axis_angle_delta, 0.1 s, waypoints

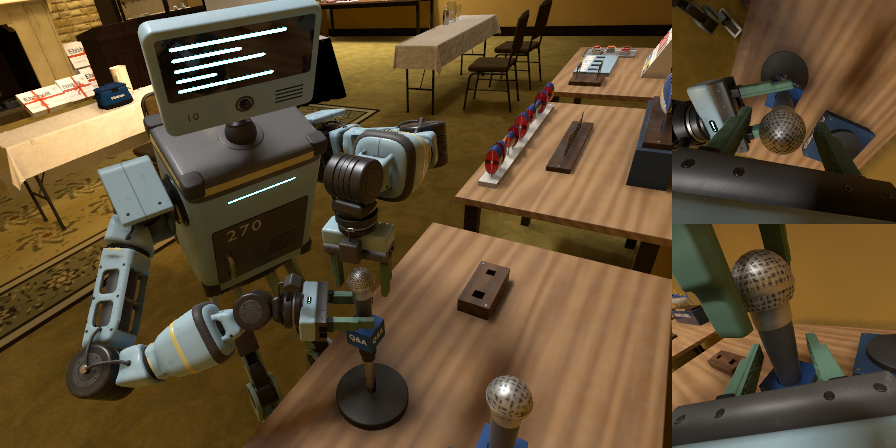R 514 15 1036, 57 81 -11, 82 -58 0, 53. L 510 13 1100, 0 -1 -100, 85 53 -1, 76. Base. Camera 1002 -315 1600, -73 43 -53, 56 82 -11

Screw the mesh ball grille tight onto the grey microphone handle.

right position: -0.1 0.1 0.0; rotation: -0.49 -0.85 -0.21 0.2; gripper: 7.0
left position: 0.0 0.0 0.0; rotation: -0.03 -0.06 1.00 0.3; gripper: 8.1
base: 0.1 0.0 0.0
